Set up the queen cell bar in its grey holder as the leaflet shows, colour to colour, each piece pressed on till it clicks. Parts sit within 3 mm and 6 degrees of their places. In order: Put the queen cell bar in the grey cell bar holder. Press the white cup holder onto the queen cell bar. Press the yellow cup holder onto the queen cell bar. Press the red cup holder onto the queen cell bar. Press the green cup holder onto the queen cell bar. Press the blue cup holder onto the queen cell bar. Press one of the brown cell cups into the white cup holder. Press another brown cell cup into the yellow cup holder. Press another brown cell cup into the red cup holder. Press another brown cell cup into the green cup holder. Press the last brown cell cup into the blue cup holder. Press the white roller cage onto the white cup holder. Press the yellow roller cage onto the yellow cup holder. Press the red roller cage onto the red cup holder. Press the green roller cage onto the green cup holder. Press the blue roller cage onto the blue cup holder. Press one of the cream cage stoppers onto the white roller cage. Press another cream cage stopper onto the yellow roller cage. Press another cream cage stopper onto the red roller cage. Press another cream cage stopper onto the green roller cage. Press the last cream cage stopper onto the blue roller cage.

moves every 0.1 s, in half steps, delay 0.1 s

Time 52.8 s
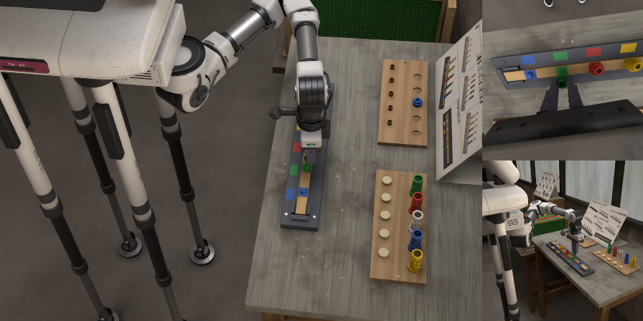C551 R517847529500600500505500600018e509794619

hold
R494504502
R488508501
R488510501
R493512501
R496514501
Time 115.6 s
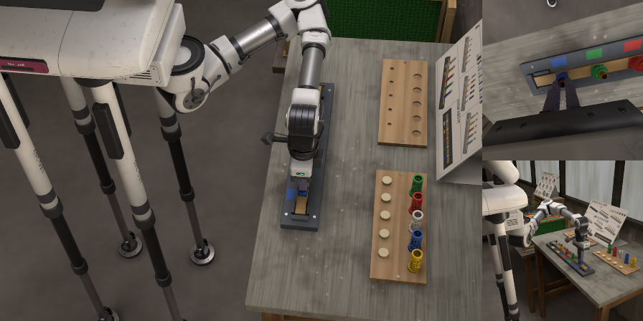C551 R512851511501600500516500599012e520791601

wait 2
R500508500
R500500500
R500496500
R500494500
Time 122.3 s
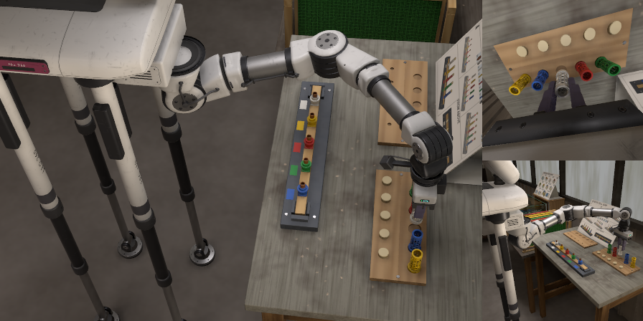C551 R575839487501600500516500599024e530790566

R465422568
R457442585
R451466597
R448482599
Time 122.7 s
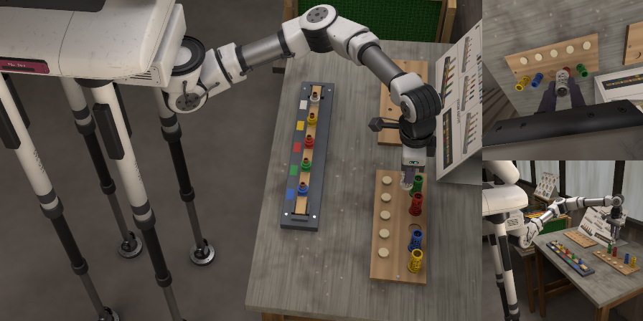C551 R569825499501600500516500599024e527784578

R448494602
R446498603
R446500603
R446502603500500503500
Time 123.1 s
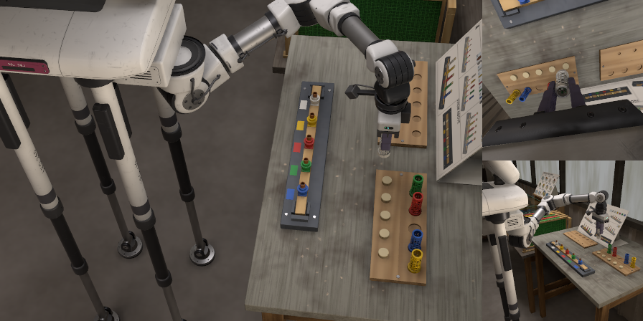C551 R557822523501600500516500599024e516783605

R446502603
R447502605
R447500605e420506583
R448500602e404484578
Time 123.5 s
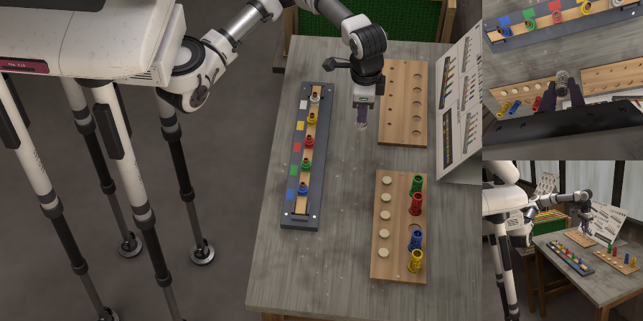C551 R547823542501600500516500599024e505786620

R448502602e397486573
R446504603e401508568
R448514602e393510561
R450522598e387502550
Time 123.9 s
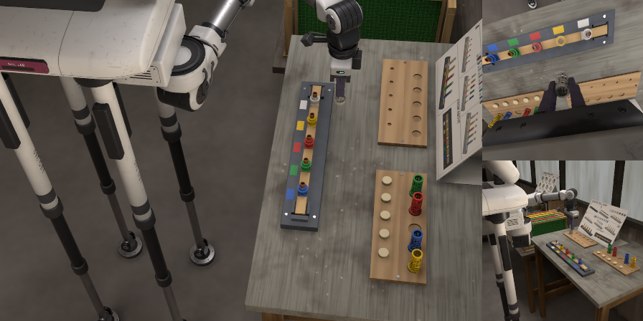C551 R536823564501600500516500599024e485785636

R454540587e399518543
R463554572e423540535
R479554544e453540524
R490542520e480526510
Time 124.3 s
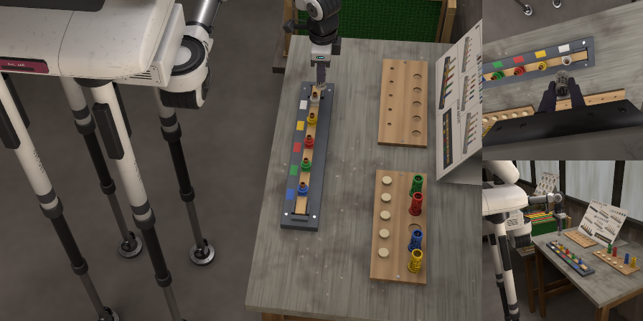C551 R527831583500600500516500599024e464789646

R498522504e495510504
R498510501
hold
hold
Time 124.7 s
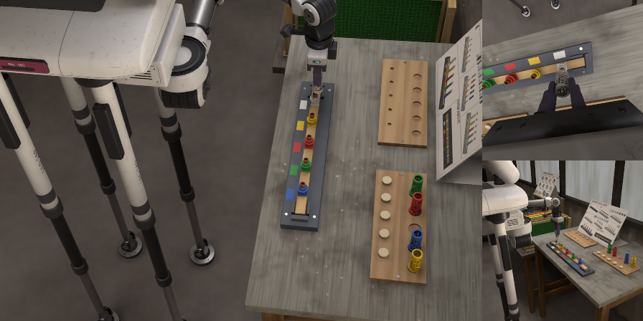C551 R525837585500600500516500599024e461793647

hold
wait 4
R497504500
R494506502
R494510502
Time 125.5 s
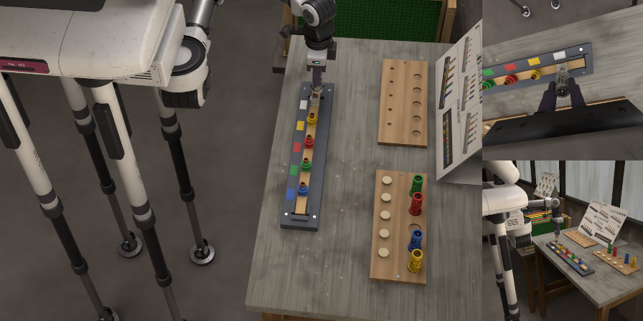C551 R525837585500600500516500599024e461793647

R496514501
R497516500
R497516500
R500514500
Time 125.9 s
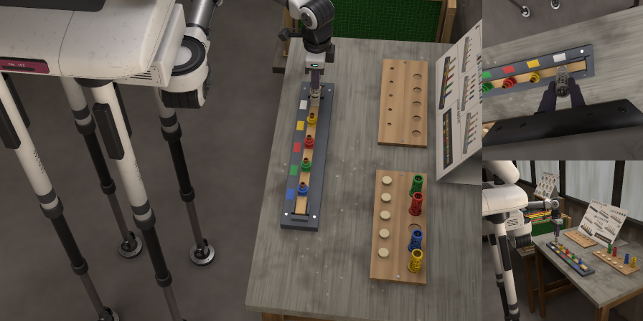C551 R524840586500600500516500599024e460794648

R500512500
R500512500
R500510500
R500510500
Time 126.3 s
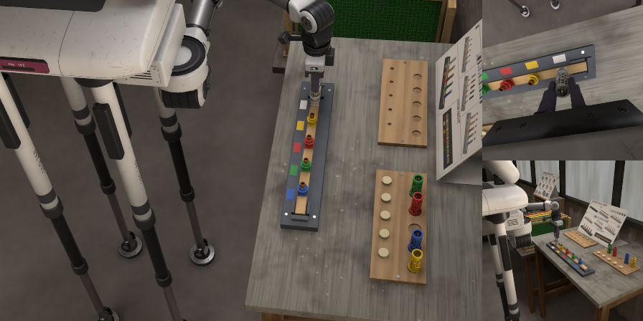C551 R524843586500600500516500599024e460796648

R500512500
R500512500
R500512500
R500516500
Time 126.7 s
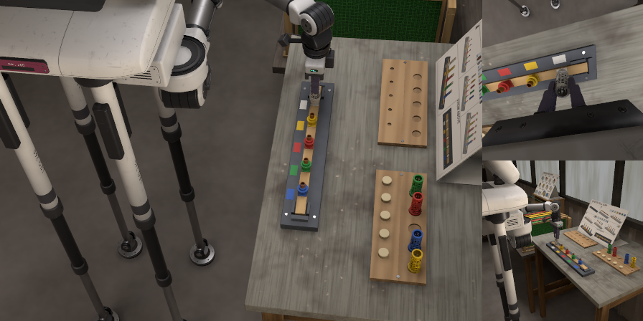C551 R524844586500600500516500599024e460797648

R500518500
R500518500
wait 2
R500508500
R500500500
R500496500
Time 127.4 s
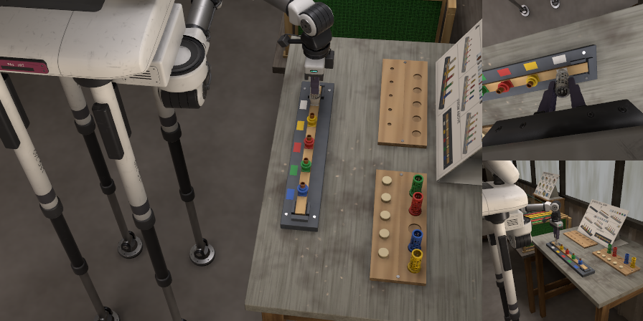C551 R524845586500600500516500599024e460797648

R500494500
R500494500
hold
hold
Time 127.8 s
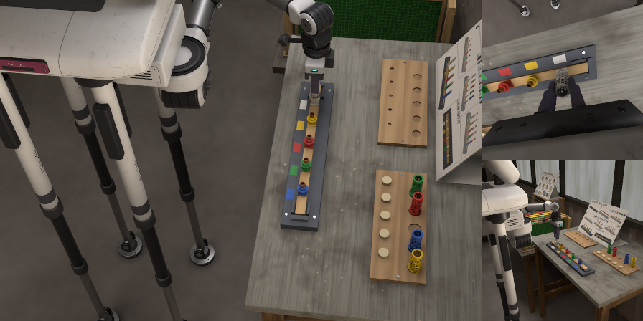C551 R524844585500600500516500599024e460797648

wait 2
R500502500
R500506500500500500513
R500506500
hold
